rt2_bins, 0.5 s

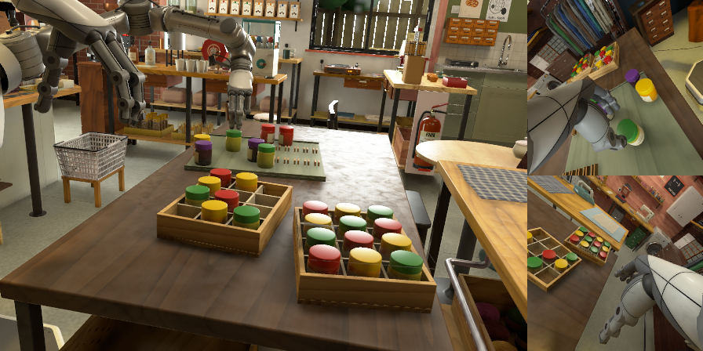R 617 -291 253, 0 0 -100, 100 0 0, 104, tips 9 -10 133, 25 112 135, 6 113 135, -11 113 131. L 616 435 96, 1 -1 -100, -31 95 -2, 52, tips 13 -17 134, 26 -85 136, 7 -85 136, -11 -43 71. Base. Camera 938 -800 365, -17 93 -32, 98 20 6

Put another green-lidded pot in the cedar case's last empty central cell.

0 128 128 128 128 128 128 0 128 128 128 128 128 128 128 128 128 128 128 128 126 135 128 128 128 121 127 128 128 128 128 128 128 128 128 128 128 128 128 128 128 128
